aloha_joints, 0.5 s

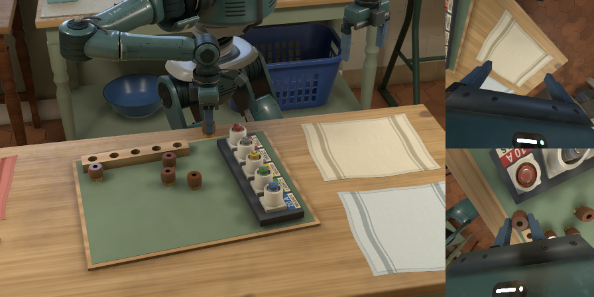R joints 95 77 -102 136 -95 84 1, 306 -282 906, 0 0 -100, 85 -53 0, 35. L joints 108 23 -91 87 -74 98 -116, 475 75 1072, 0 0 -100, 0 100 0, 110. Torso joints 370. Base. Camera 1544 -1116 1849, -67 48 -56, 59 81 -2
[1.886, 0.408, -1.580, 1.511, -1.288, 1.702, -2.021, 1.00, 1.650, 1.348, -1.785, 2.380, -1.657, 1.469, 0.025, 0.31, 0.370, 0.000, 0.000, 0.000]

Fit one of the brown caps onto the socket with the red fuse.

[1.885, 0.407, -1.580, 1.510, -1.288, 1.702, -2.021, 1.00, 1.732, 1.114, -1.638, 2.208, -1.464, 1.598, -0.660, 0.01, 0.370, 0.000, 0.000, 0.000]
